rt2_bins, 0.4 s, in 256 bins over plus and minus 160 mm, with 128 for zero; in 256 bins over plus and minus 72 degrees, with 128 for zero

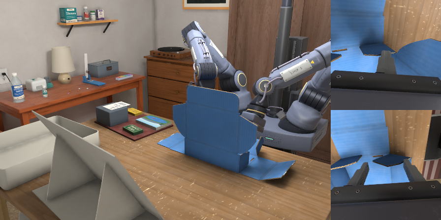R 456 -114 83, 0 0 -100, -100 1 0, 76. L 564 119 82, 47 -2 -88, 88 -3 47, 0. Base. Camera 1479 532 570, -72 -61 -33, -64 77 -1

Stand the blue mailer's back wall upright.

0 156 128 129 128 128 128 79 128 128 128 128 128 128 254 128 128 128
